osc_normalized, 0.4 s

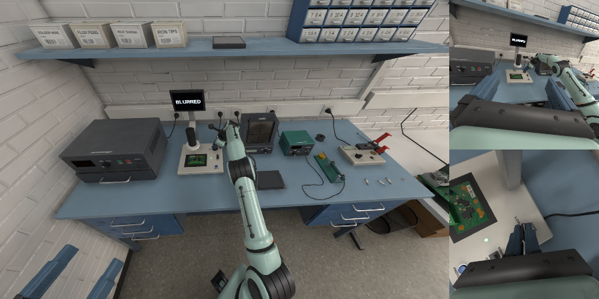R 512 -532 55, 52 6 -85, 42 -89 19, 11. L 235 68 354, 49 -87 -7, -87 -49 -1, 94. Camera 10 -61 703, 47 -53 -70, -75 -66 0

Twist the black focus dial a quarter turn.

[0.008, -0.006, 0.003, 0.075, -0.055, -0.435, 1.00, 0.000, 0.000, 0.000, 0.000, 0.000, 0.000, -1.00]
